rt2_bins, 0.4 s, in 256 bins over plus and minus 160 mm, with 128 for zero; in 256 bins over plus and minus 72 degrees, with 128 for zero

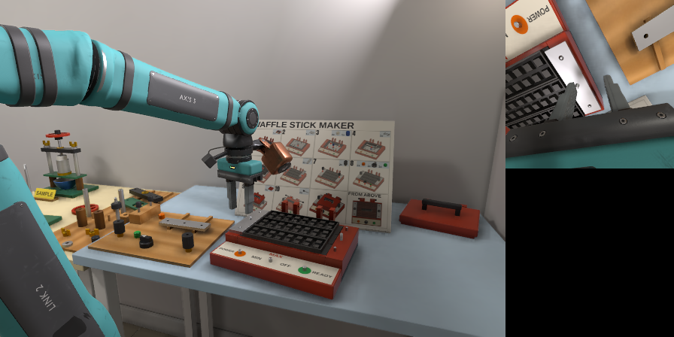R 394 -166 83, 0 0 -100, 52 85 0, 44. Camera -349 -310 368, 96 14 -24, 14 -99 -2

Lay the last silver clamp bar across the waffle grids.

0 135 163 130 128 128 99 123
